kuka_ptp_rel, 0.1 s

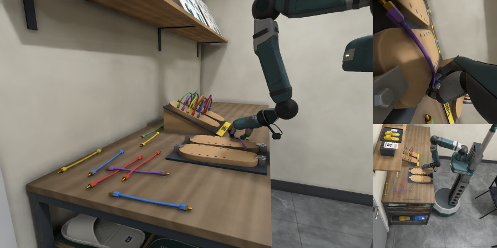R joints 7 80 123 -82 -35, 474 -61 19, 39 -40 -83, 90 34 25, 4, tips 16 39 123, 24 57 125, 6 60 125. Torso joints 806. Base. Camera 219 822 307, 48 -84 -25, -87 -50 1

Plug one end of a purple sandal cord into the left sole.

GRIP(0.0)
